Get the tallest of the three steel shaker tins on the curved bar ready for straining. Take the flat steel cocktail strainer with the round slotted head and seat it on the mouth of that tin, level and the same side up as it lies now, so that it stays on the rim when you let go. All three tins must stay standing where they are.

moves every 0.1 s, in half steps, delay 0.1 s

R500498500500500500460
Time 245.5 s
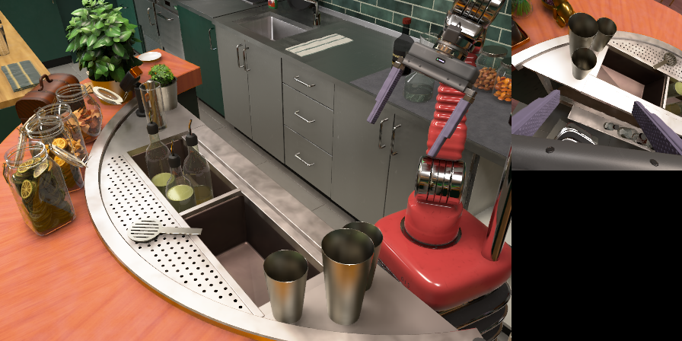C534 R566631462452584474429481568128

R486498501499504502460
R462498503497510503460
R433502505495516505460
R413506506492520508460
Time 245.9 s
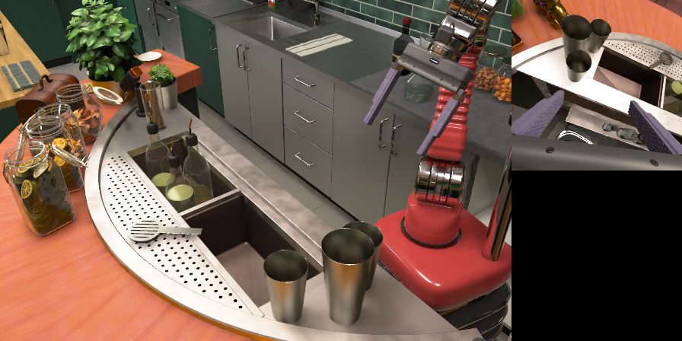C534 R559631462449582475434481573106

R399512507491524512460
R389516507489526513460
R385524508489528513460
R383528509489528515468
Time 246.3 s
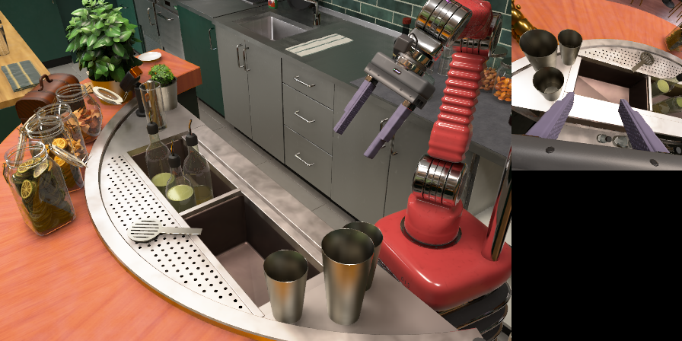C534 R537635464439577479449483584070

R387532508491528514500
R387536510489530515500
R389542509489530513500
R391544509489528515500
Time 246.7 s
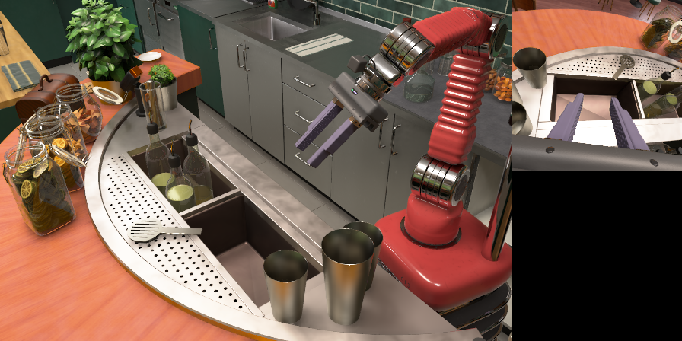C534 R514643466429570487469486594047

R393546508489528515500
R396548510489528515500
R396552510489530513500
R397554509489530513500
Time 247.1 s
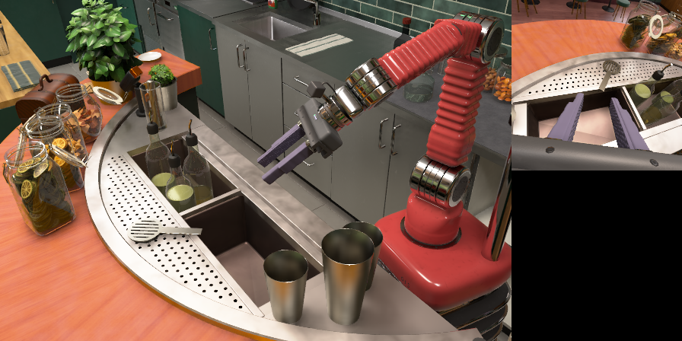C534 R492653468422563497490491599047

R399558509489528515500
R401560508489528515500
R405564508493522512500
R407566507496514507500
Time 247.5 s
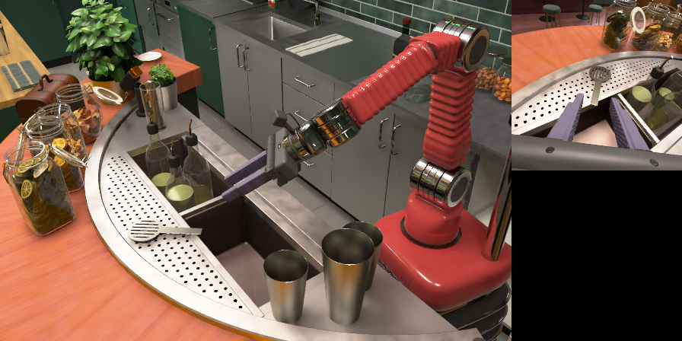C534 R472666470418556508509498600047

R417564505497508505500
R427562505
R442552505
R456544504
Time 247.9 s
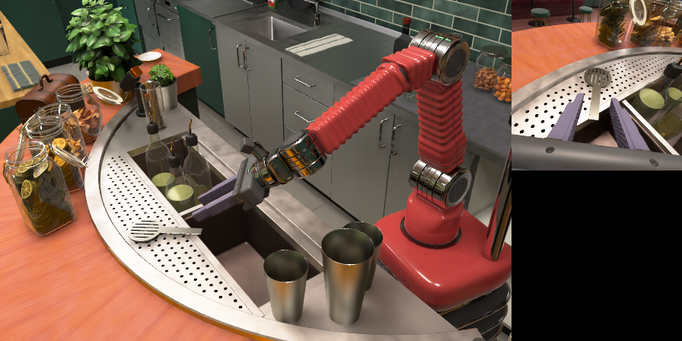C534 R456679471417555511513500599047

R470532503
R480520501
R490510500
R496502501
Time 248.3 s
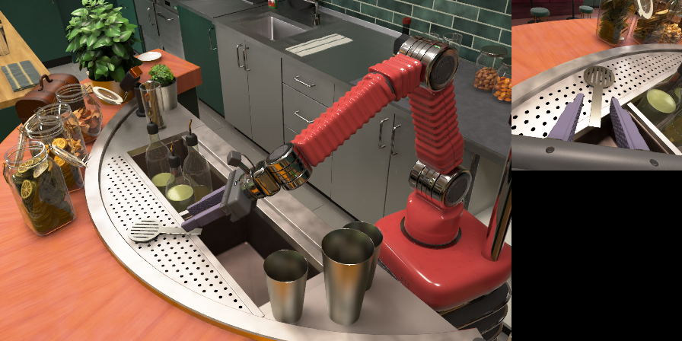C534 R451685471417555511513500599047

hold
hold
hold
hold
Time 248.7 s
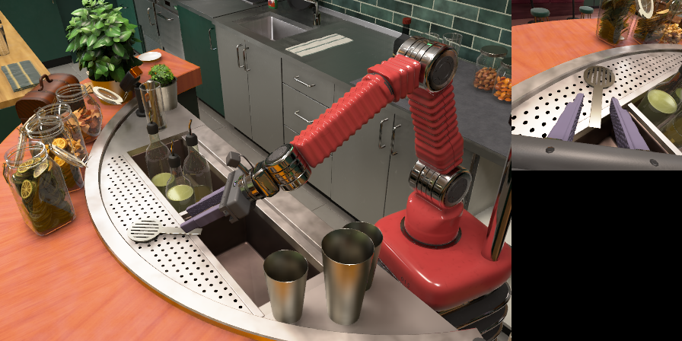C534 R451685471417555511512500599047

hold
R502494501
hold
hold
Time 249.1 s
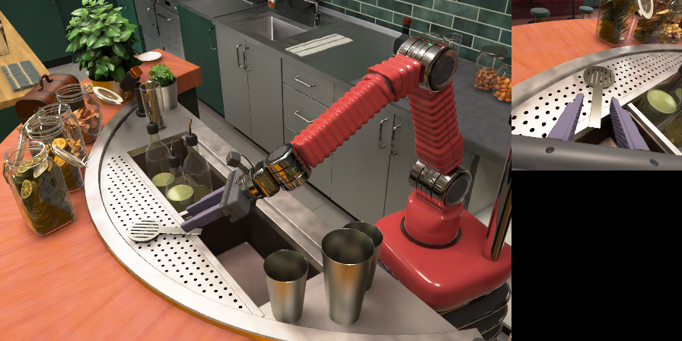C534 R452685472417555511512500599047

R500498500
hold
R498500500
R490512502
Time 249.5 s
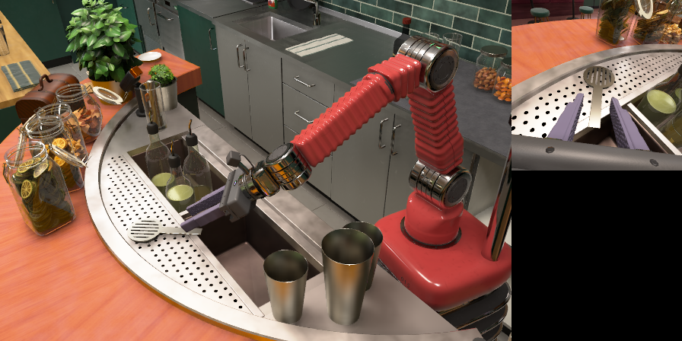C534 R451685472417555511512500599047

R483526506
R479534507
R479532505
R482526502
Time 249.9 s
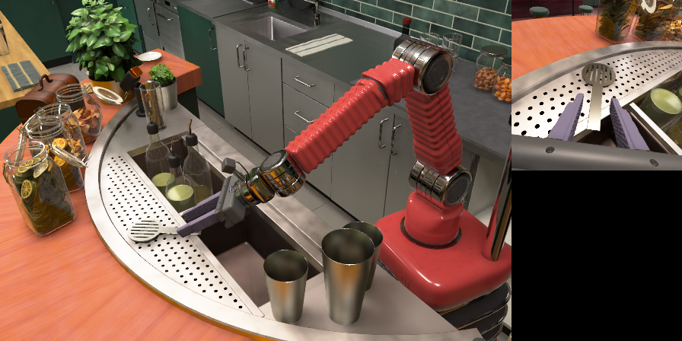C534 R447691473417555511513500599047

R484520504
R490510502
R494504501
hold
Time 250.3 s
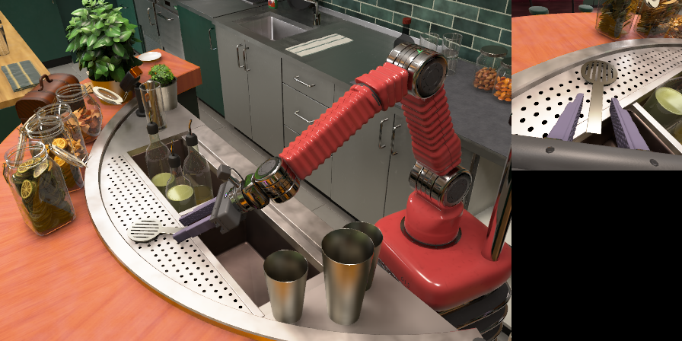C534 R446694473417555511513500599047

hold
R498500500500498500460
R500496500500498500460
R500494500498498500460
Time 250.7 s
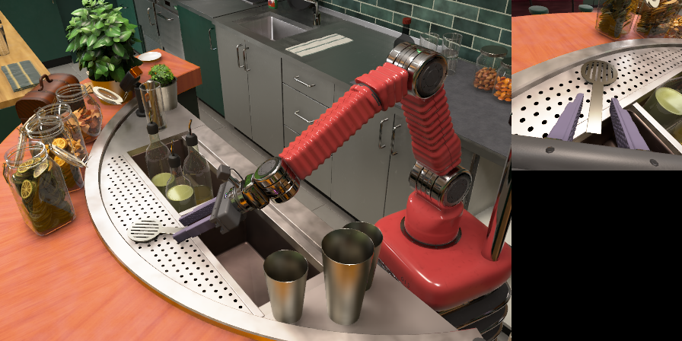C534 R445694473417555511512499599047

R500494500498500500500
hold
R502498500500500500460
hold
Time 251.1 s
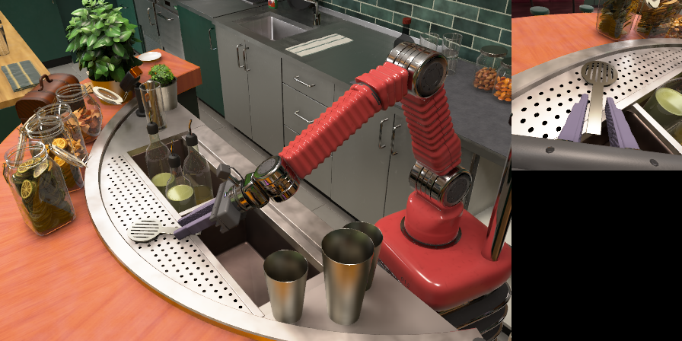C534 R445693473417555510512500599022

hold
hold
hold
hold
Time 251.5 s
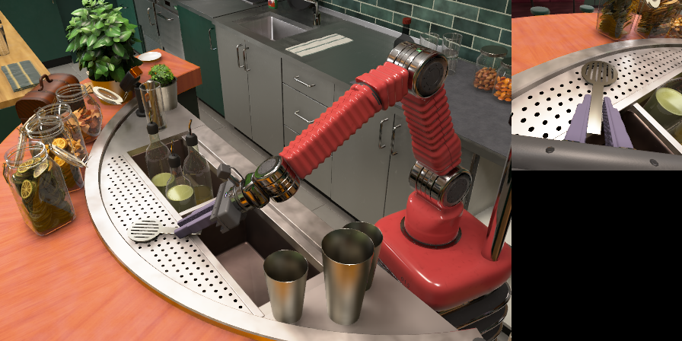C534 R446693473417555510512500599021

R502482501
R502464500
R508438498
R515420492500498502500
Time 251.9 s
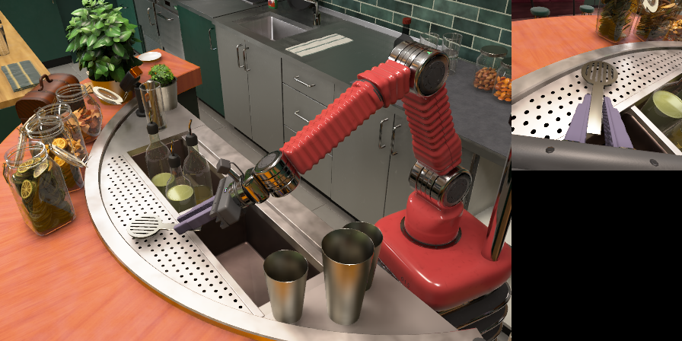C534 R446687473417555510512500599021

R528404487500490502500
R539400481500484500500
R551404474500482500500
R561412470500482500500
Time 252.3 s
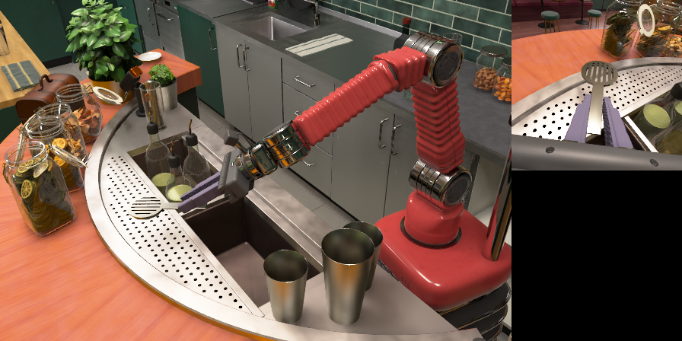C534 R453668469416555502503500600021

R570420465500482502500
R578426464500482500500
R585436458500482500500
R587444457500482500500
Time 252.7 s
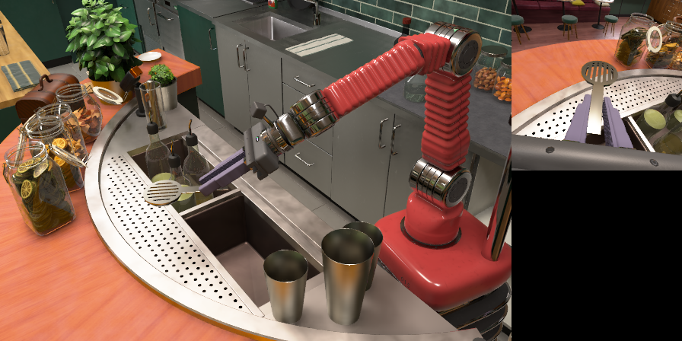C534 R469653461417555492490500599021

R591452458500482500500
R592458456500480500500
R596462455500480500500
R598468453500482498500
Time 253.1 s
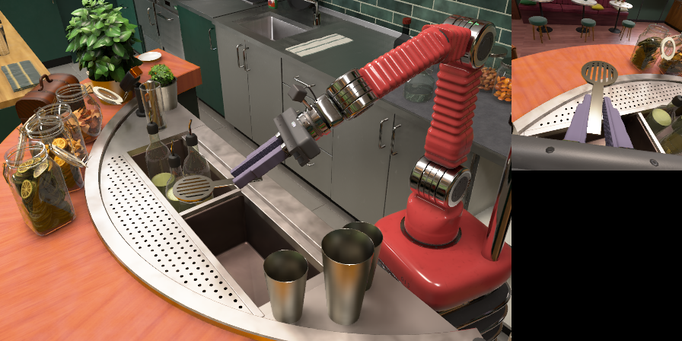C534 R488645452418554481477499597021

R598472453500482498500
R598478453500480500500
R600480454500480500500
R602484454500482500500
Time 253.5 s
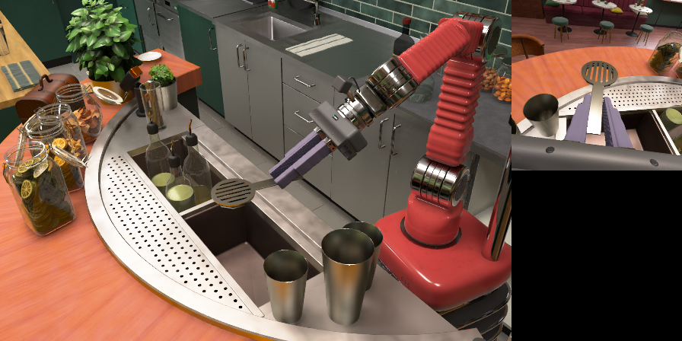C534 R509640443421554470464499593021

R602490452500482498500
R601494450498482499500
R601498450500480498500
R600500452500480500500
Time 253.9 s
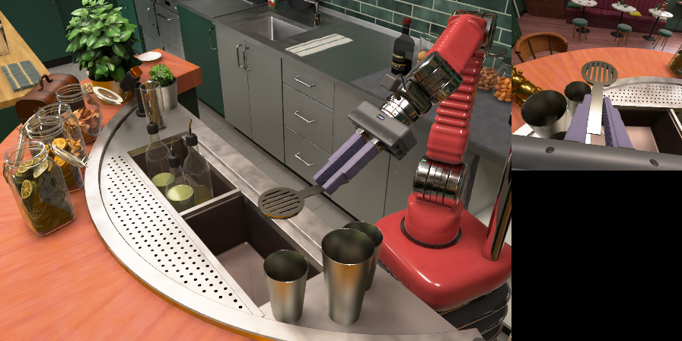C534 R530638433426555461453500588021

R592506456500482500500
R582510463500486500500
R563512471500492498500
R548512477
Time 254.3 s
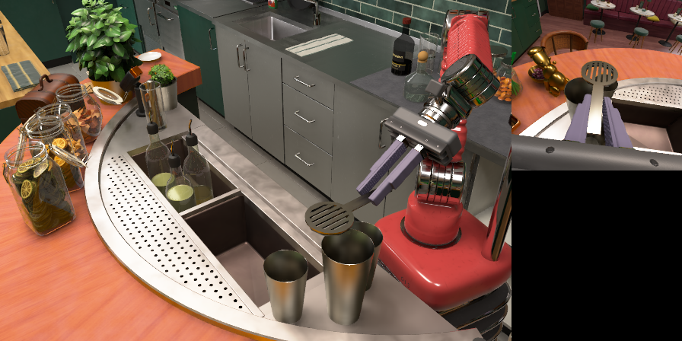C534 R547640425430555454444499583021

R531510485
R520508489
R509504496
R503500497
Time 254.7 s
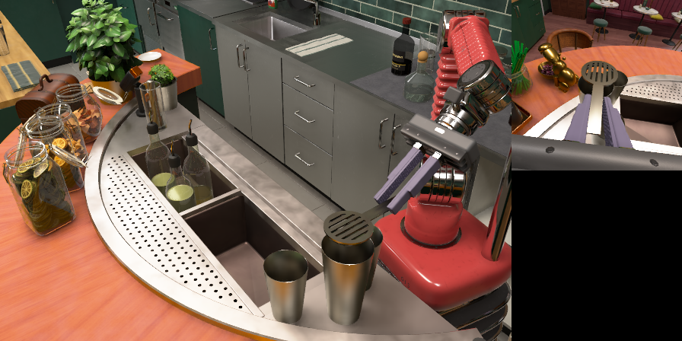C534 R551642423431555453444500583021

hold
hold
hold
hold
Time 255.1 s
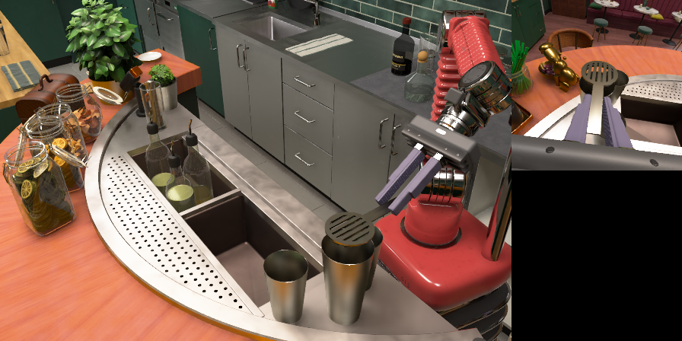C534 R551642423431555453444500583021

R500506500
R498514499
R497522497
R500526498
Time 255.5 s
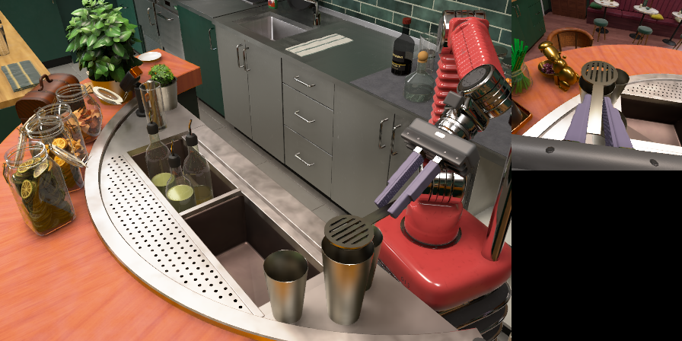C534 R551645423431555453444500583021

R500526500
R500520500
R500516500
R500510500
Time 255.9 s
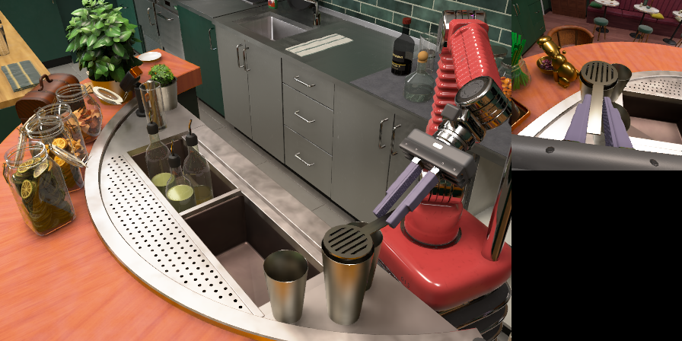C534 R551650422431555453444500583021

R500504500
R500500500
hold
hold
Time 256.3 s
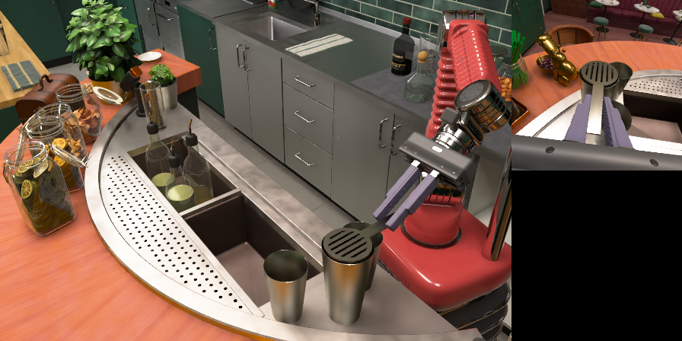C534 R551651422431555453444500583021

R500498500500498500534
hold
hold
hold
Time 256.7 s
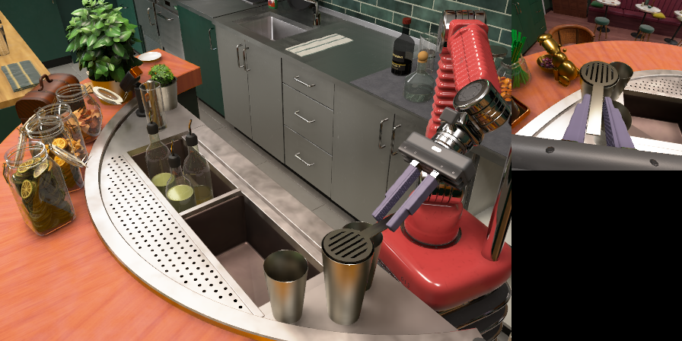C534 R551651422431555453443500582033

hold
hold
hold
hold
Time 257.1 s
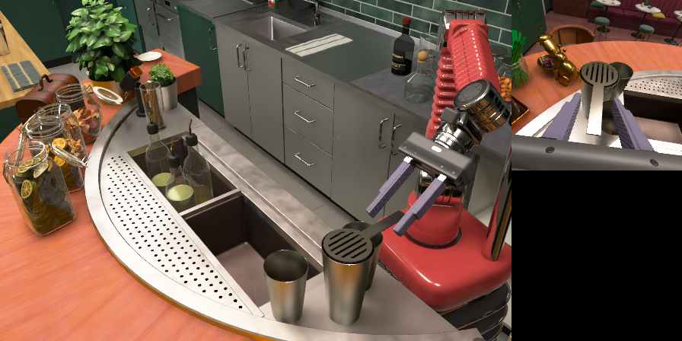C534 R551651422431555453443500582055

R502496501
R508484506
R517470512
R532446521
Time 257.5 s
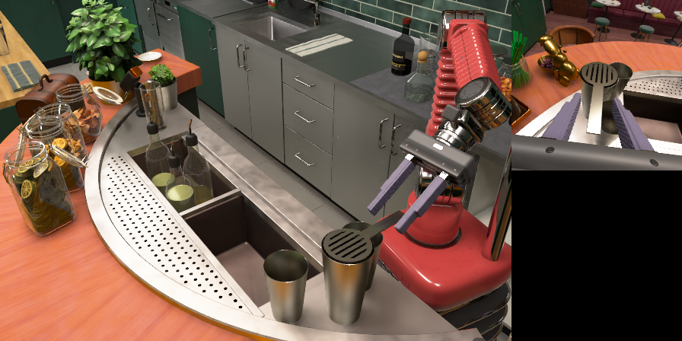C534 R553648424431555453443500582055

R544428529
R549416534
R547420534
R539436526
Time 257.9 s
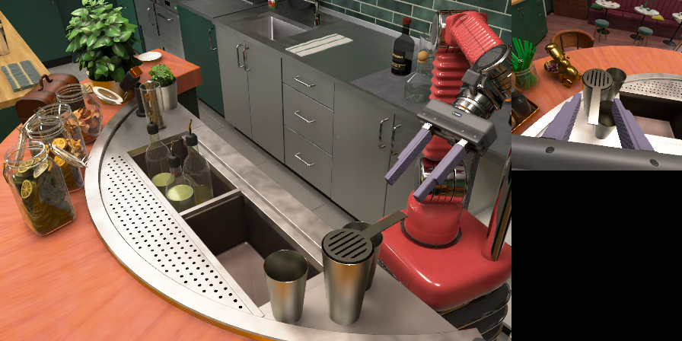C534 R562633430431555453443500582055

R526456516
R512478509500502500500
hold
hold
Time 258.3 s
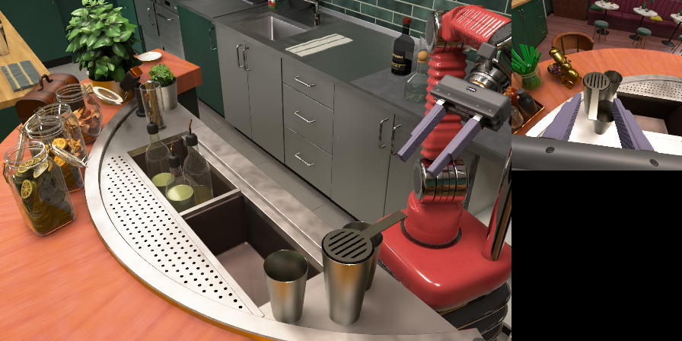C534 R565627432431555453444500583055

hold
hold
hold
R500498498
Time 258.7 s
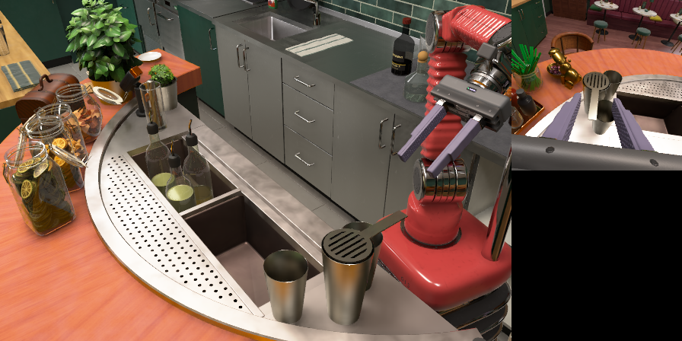C534 R565627432431555453444500583055

hold
hold
R500498500
hold
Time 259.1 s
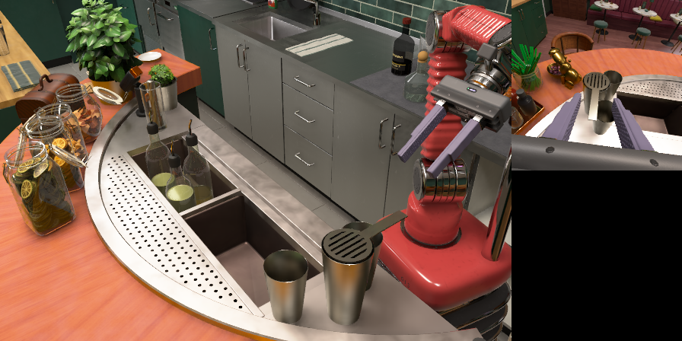C534 R565627432431555453444500583055

hold
hold
hold
hold
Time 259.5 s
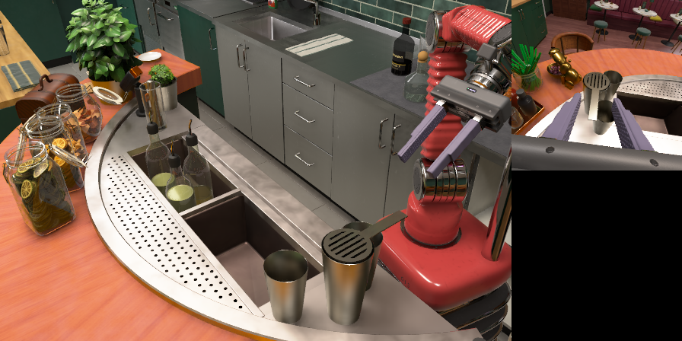C534 R565627432431555453444500583055

hold
hold
hold
hold
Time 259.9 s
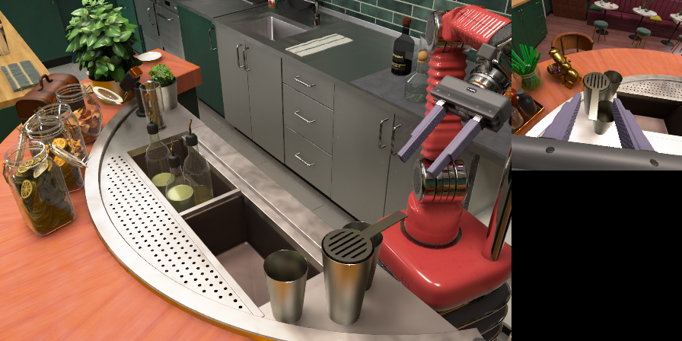C534 R565627432431555453444500583055

hold
hold
hold
hold
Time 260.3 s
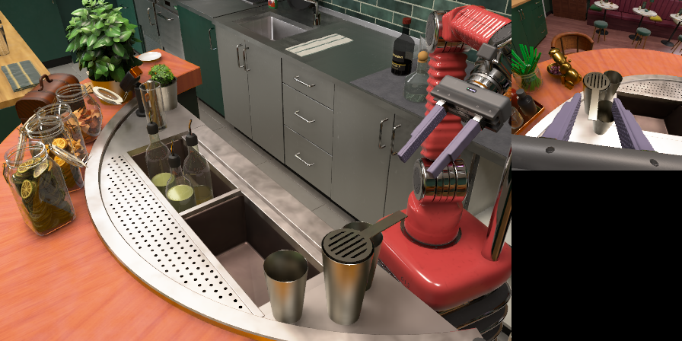C534 R565627432431555453444500583055

done
